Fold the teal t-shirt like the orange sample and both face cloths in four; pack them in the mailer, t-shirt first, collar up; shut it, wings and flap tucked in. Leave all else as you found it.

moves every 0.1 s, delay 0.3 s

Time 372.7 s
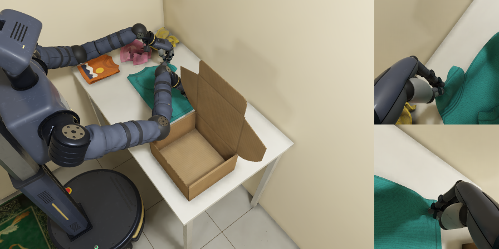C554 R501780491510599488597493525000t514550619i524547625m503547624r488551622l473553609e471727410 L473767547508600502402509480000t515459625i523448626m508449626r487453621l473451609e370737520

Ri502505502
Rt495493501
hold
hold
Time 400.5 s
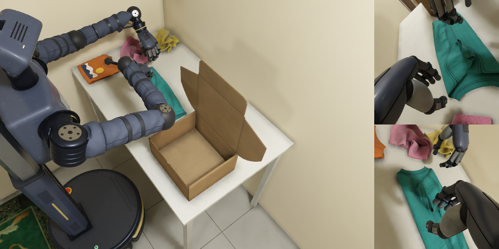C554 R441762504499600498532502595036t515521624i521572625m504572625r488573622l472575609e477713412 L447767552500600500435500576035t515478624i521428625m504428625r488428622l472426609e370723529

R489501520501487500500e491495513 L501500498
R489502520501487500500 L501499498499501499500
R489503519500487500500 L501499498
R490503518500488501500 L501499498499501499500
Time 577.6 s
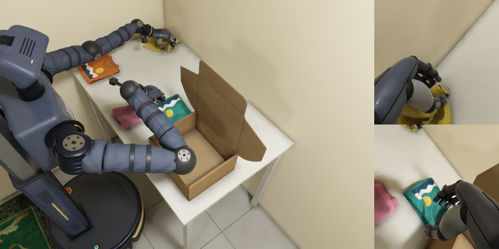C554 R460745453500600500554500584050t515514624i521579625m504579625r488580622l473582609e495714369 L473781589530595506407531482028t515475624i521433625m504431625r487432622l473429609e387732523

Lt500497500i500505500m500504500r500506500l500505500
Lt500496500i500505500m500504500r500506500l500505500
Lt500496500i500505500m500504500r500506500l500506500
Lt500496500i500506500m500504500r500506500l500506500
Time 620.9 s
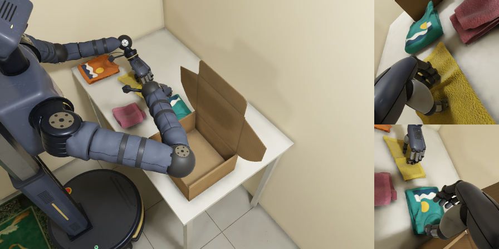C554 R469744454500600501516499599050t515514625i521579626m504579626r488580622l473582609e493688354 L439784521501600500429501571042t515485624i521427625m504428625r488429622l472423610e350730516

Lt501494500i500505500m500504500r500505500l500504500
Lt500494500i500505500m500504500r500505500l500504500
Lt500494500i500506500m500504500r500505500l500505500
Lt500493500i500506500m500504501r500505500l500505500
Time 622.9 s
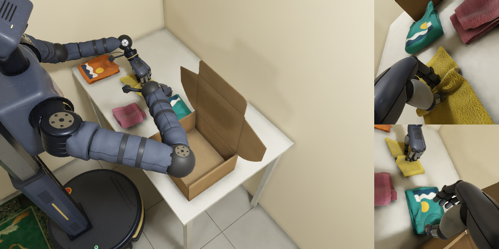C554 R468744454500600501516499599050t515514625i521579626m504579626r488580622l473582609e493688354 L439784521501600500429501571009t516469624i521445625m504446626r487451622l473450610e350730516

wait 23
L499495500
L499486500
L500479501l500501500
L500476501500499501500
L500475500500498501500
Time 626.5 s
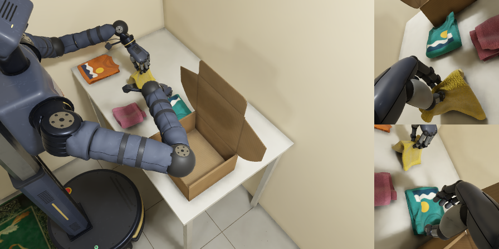C554 R469744454500600501516499599050t515514625i521579626m504579626r488580622l473582609e493688354 L441763522501600500421501561008t515468624i521445625m504446626r487452622l473450610e347726521

L511488504500486499500t502489497i499506498
L511492504500486499500
L511495504500486499500
L511497505500486499500m501505498r500501500
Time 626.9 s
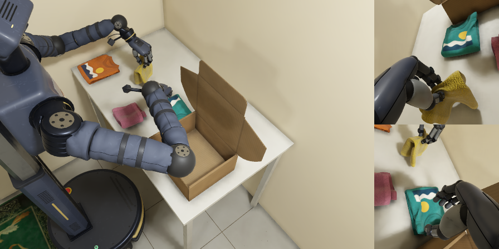C554 R469744454500600501516499599050t515514625i521579626m504579626r488580622l473582609e493688354 L446753524503600499409503542007t514468624i521445625m504446626r487452622l473450610e349724522

L511498506500485498500
L511498505500485498500
L511498504500486499500m500505498
L511498505501486499500
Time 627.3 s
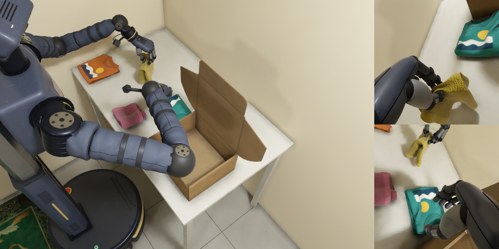C554 R469744454500600501516499599050t515514625i521579626m504579626r488580622l473582609e493688354 L451751526505600499402505521007t513468624i521446625m504446626r487452622l473450610e351725521

L511498506501486499500
L511499505500486499500t503489497
L511499505500486499500i500506498m500505498
L511499505500486499500
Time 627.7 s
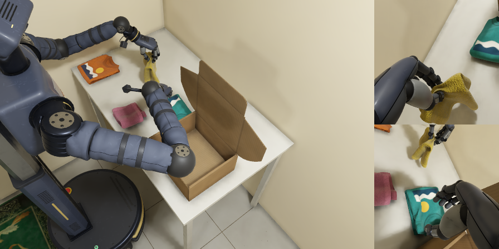C554 R469744454500600501516499599050t515514625i521579626m504579626r488580622l473582609e493688354 L456750528506600501400506500007t513468624i521446625m504446626r487452622l473450610e353727519

L510499505500487499500
L510500504500488499500t504488497
L509500505501488499500i499505498
L509501505501488499500
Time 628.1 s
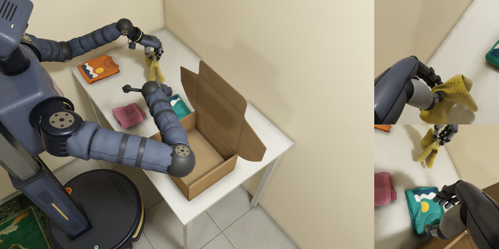C554 R469744454500600501516499599050t515514625i521579626m504579626r488580622l473582609e493688354 L461750531508600502403508479006t512468624i522447625m504447626r487452622l473450610e358729517

L508502504501488498500l500501500
L508503503501489498500m501505498
L507504503501490499500
L507504503501491499500
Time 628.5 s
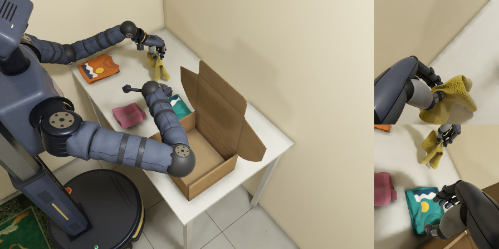C554 R469744454500600501516499599050t515514625i521579626m504579626r488580622l473582609e493688354 L465750533509600504408509462005t512467624i521447625m504447626r487452622l473451610e362730514

L506504503501491499500
L505504503500492499500
L504504502500494500500
L501506501501496500500
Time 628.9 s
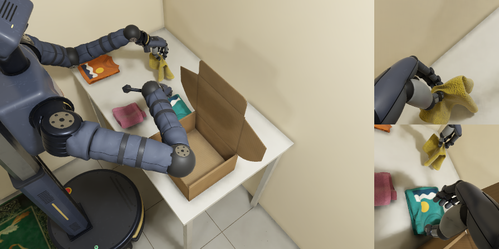C554 R469744454500600501516499599050t515514625i521579626m504579626r488580622l473582609e493688354 L468752534510599506414512450005t512467624i521447625m504447626r487452622l473451610e366732511

L498509499
L496510497501500499500
L495509496
L493507495500500499500
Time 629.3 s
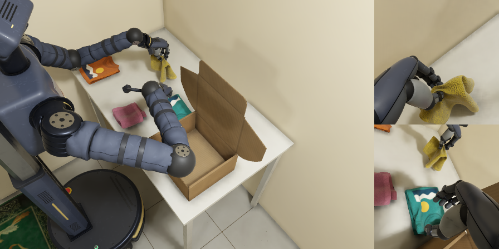C554 R469744454500600501516499599050t515514625i521579626m504579626r488580622l473582609e493688354 L469754535510599508419512442005t512467624i521447625m504447626r487452622l473451610e368733509

L492504494501500498500
L489502493
L487502491501500499500
L486502490501500498500
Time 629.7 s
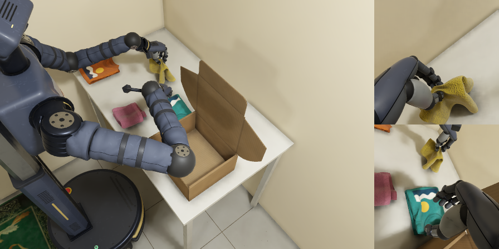C554 R469744454500600501516499599050t515514625i521579626m504579626r488580622l473582609e493688354 L467758533511599509419514442005t512467624i521447625m504447626r487452622l473451610e365736507

L486502490501500498500
L486502490501500498500
L486503490501500498500
L485504490501500498500
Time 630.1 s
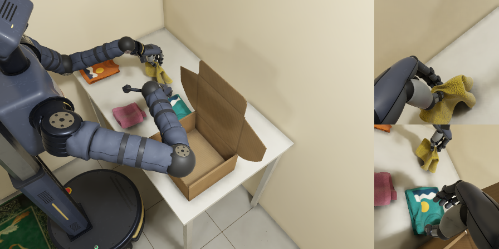C554 R469744454500600501516499599050t515514625i521579626m504579626r488580622l473582609e493688354 L461759529514598511420518443005t512467624i521447625m504447626r487452622l473451610e358738506

L485505490502499498500
L485507489502500498500
L486508489502500498500
L486508490501500498500
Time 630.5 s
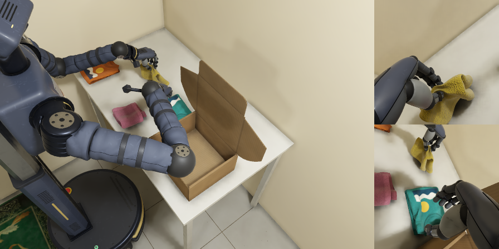C554 R469744454500600501516499599050t515514625i521579626m504579626r488580622l473582609e493688354 L456760526517598512420521443005t512467624i521447625m504447626r487452622l473451610e351741504

L486509491501500498500
L487510491502500498500
L488511491502500498500
L488512491501500498500
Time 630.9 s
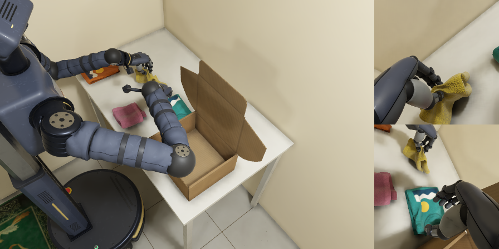C554 R469744454500600501516499599050t515514625i521579626m504579626r488580622l473582609e493688354 L449764521520597515421525444005t512466624i521447625m504447626r487452622l473451610e343743500

L489512492501500498500
L489512493501500498500e484501493
L490512493501500498500e485501493
L491512493502500498500e487501492
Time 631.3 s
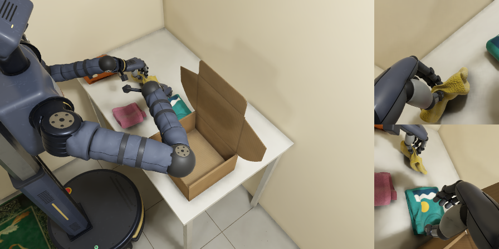C554 R469744454500600501516499599050t515514625i521579626m504579626r488580622l473582609e493688354 L445768517523596517422529444005t512466624i521447625m504447626r487452622l473451610e335744496

L491511493e488501491
L491511494501500499500
L492510495
L492508495501500498500
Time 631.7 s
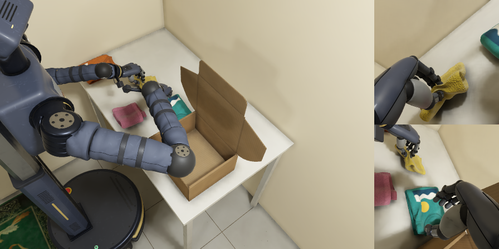C554 R469744454500600501516499599050t515514625i521579626m504579626r488580622l473582609e493688354 L440774514526595519423532445005t512466624i521447625m504446626r487452622l473451610e328745492

L492507495501500498500
L493506494501500498500
L494504495502500498500
L496502497
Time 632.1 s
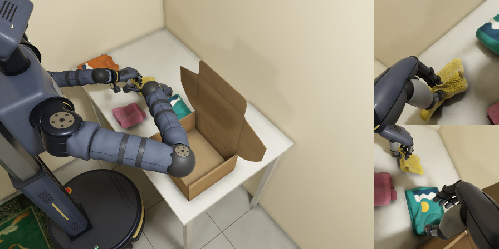C554 R469744454500600501516499599050t515514625i521579626m504579626r488580622l473582609e493688354 L436778512528594520424535446005t512466624i521447625m504446626r487452622l473451610e324745488

hold
hold
L500499500l500499500
L499498499t503497499i500498500m499498499r499493501l499494501
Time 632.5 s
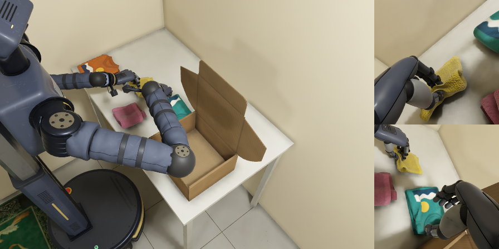C554 R469744454500600501516499599050t515514625i521579626m504579626r488580622l473582609e493688354 L434779510530593522424538446005t513466624i521447625m504446626r487452622l473451610e320745485

L499497499t503510501i500484501m499484500r499483501l497481502
L499497499t502519501i500476500m500479500r499473501l499474501
L499497500t501520500i500477499m500483499r500476499l501475499
L498498500t500512500i500487499m500487499r502485499
L498497499m500493499r501493499l501492498
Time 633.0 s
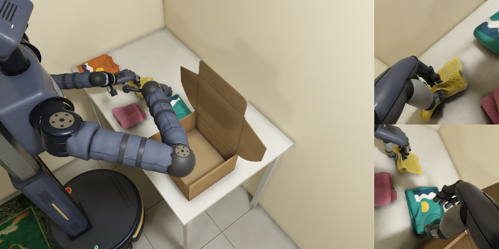C554 R469744454500600501516499599050t515514625i521579626m504579626r488580622l473582609e493688354 L434778510530593522424537446017t515470624i521438626m504438626r486441623l471440611e320745485

L499497499
L499497499
L499496499
L498489500499499501500
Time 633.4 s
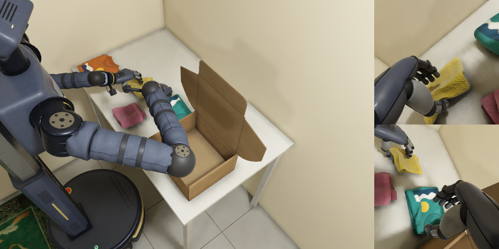C554 R469744454500600501516499599050t515514625i521579626m504579626r488580622l473582609e493688354 L434777509530593522424537446050t515486624i521420625m504421625r487421622l472419609e319745485

L497481501498498502500
L496478503497497504500
L495478505497497504500
L494480510497496503500e505495515
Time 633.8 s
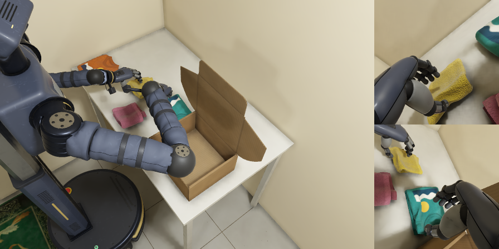C554 R469744454500600501516499599050t515514625i521579626m504579626r488580622l473582609e493688354 L433773509529593522425536445051t515486624i521420625m504421625r487421622l472418609e319744486

L492483517498495503500
L490484526498494503500
L487487532498494503500
L486490535498494502500
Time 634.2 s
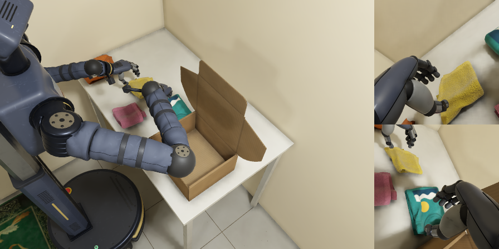C554 R469744454500600501516499599050t515514625i521579626m504579626r488580622l473582609e493688354 L431766512524595519426531440051t515486624i521420625m504421625r487421622l472418609e321743491

L486494534498494502500
L487497533498494502500
L489499531499494501500
L490500528499494501500
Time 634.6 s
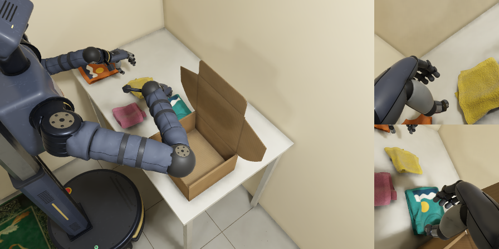C554 R469744454500600501516499599050t515514625i521579626m504579626r488580622l473582609e493688354 L424760526518597518431525432051t515486624i521420625m504421625r487421622l472418609e320739498

L491500525499495501500
L493499523499496501500
L494499519500497501500
L497500510500498501500
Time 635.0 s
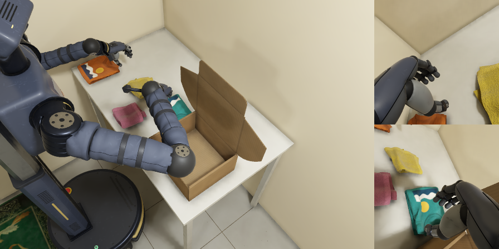C554 R469744454500600501516499599050t515514625i521579626m504579626r488580622l473582609e493688354 L419759539515597517437522426051t515486624i521420625m504421625r487421622l472418609e318736502

L499500503
hold
hold
L502500498500503500500t500506500i500494500m500494500r500494500l501496501
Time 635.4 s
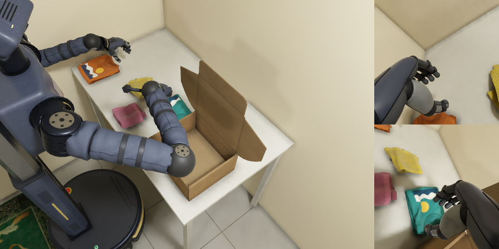C554 R469744454500600501516499599050t515514625i521579626m504579626r488580622l473582609e493688354 L417759546513598517439521423051t515486624i521420625m504421625r487421622l472418609e318734504

L504501495499507500500
L505502494499510501500e495490509
L505503494499511502500l500498499e495489511
L506503493499512501500
L507503492499513501500
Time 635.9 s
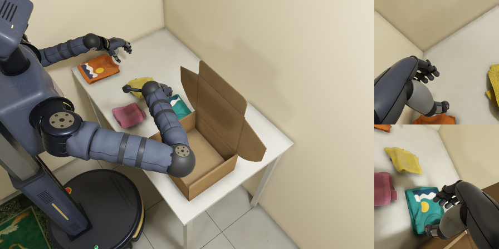C554 R469744454500600501516499599050t515514625i521579626m504579626r488580622l473582609e493688354 L418759545513598515436520426059t515490625i521416625m504416625r487416622l473414610e318733505

L507503492499514502500
L508504492498515502500
L508504493498516501500
L508505493499516501500
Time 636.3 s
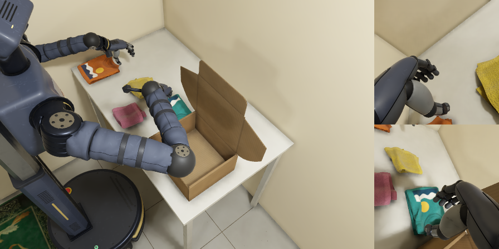C554 R469744454500600501516499599050t515514625i521579626m504579626r488580622l473582609e493688354 L421761542513598512423518439062t515492624i521415625m504415625r487415622l473413609e316729509

L508505493499516502500
L508505493499516502500
L508505493499515501500
L508505494500515501500
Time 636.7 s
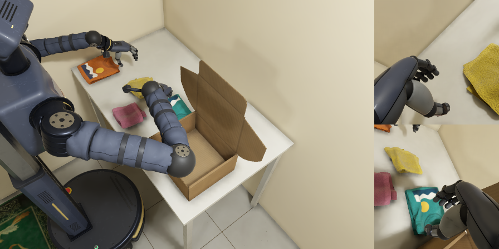C554 R469744454500600501516499599050t515514625i521579626m504579626r488580622l473582609e493688354 L424762539513599507412515456062t515492624i521415625m504415625r487415622l473412609e317724515

L508505494500515501500
L507505495499514501500
L506505496499512502500
L506505496500511502500
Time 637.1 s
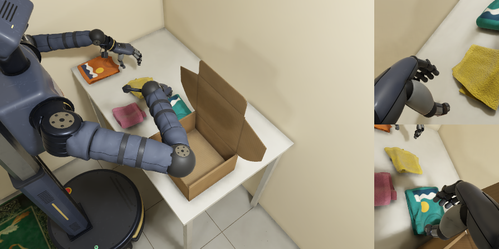C554 R469744454500600501516499599050t515514625i521579626m504579626r488580622l473582609e493688354 L428765535511599503403512481062t515492624i521415625m504415625r487415622l473412609e320720519

L505504496500510501500
L504503497500508500500
L502502498500505500500
hold
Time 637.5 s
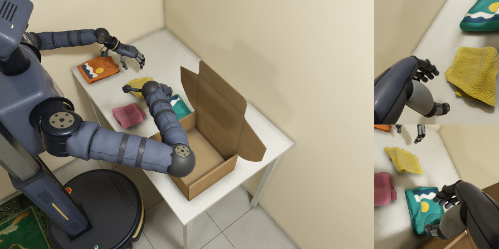C554 R469744454500600501516499599050t515514625i521579626m504579626r488580622l473582609e493688354 L431767533509600501400509500062t515492624i521415625m504415625r487415622l473412609e324719522

hold
L500500496500497500500t500496500i500505500m500504500r500504500l500505500
L500499492500494500500t500495500i500506500m500505500r500505500l500506500
L500499490500492500500t500495500m500505500l500506500
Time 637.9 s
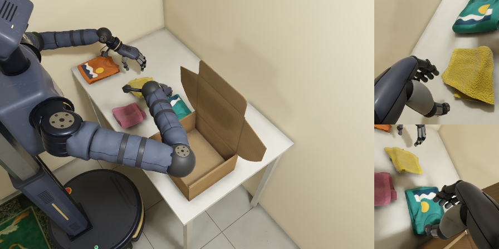C554 R469744454500600501516499599050t515514625i521579626m504579626r488580622l473582609e493688354 L432768532509600500401509508062t515492624i521415625m504415625r487415622l473412609e326719522

L500499489500491500500t500496500i500505500m500505500r500505500l500504500
L500499487500490499500t500496500m500504500
L499500487500489499500t500496500m500503500
L499500486500488500500m500501500
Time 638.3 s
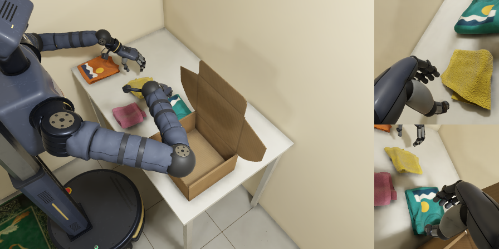C554 R469744454500600501516499599050t515514625i521579626m504579626r488580622l473582609e493688354 L432768530509600501400509500054t515488624i521420625m504419625r487419622l473418609e325720521

L499499486500487500500t500493499i500504500m500502500
L499500486500487500500t500499500i500501500m500501500
L499500486500487499500
L499500486500486499500
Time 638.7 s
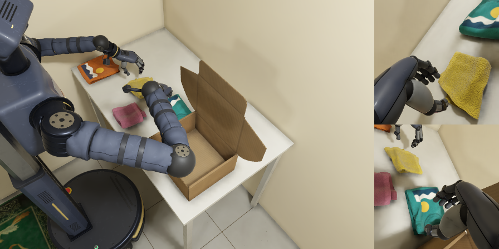C554 R469744454500600501516499599050t515514625i521579626m504579626r488580622l473582609e493688354 L432768524509600502402510484046t515484624i521423625m504423625r487423622l473421609e323725517

L499501486501486500500
L498502486501487500500
L498504485500487500500
L497506486500487500500
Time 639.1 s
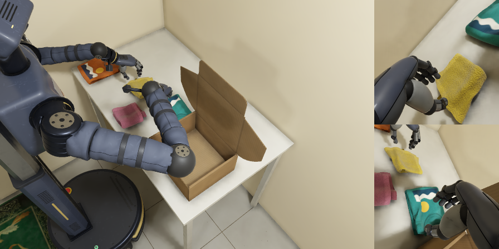C554 R469744454500600501516499599050t515514625i521579626m504579626r488580622l473582609e493688354 L431768518510599504407511464043t515482624i521424625m504424625r487423622l473421609e324732510

L498508488500487500500
L498510490500488501500
L499512493500489501500
L499515497500493500500
